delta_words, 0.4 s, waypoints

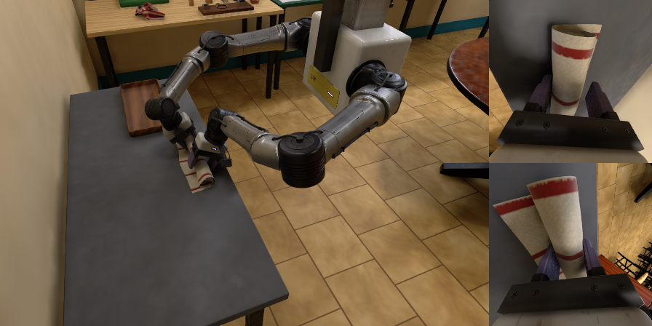R -183 708 886, 46 88 15, 83 -48 28, 39. L -137 705 763, -46 88 -16, -83 -48 -29, 58. Camera 738, 1 68 74, 100 -1 0

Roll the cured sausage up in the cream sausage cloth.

R right 0 tipright 1 close 8 L down 2 tipnear 1 tipleft 1
